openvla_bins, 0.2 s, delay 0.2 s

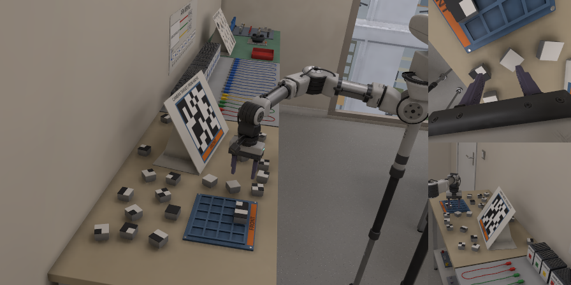R 100 103 1390, -8 88 47, -94 -23 27, 60. Base. Camera 818, 7 -88 -47

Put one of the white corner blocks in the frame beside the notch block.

132 106 168 127 141 135 138 128 128 128
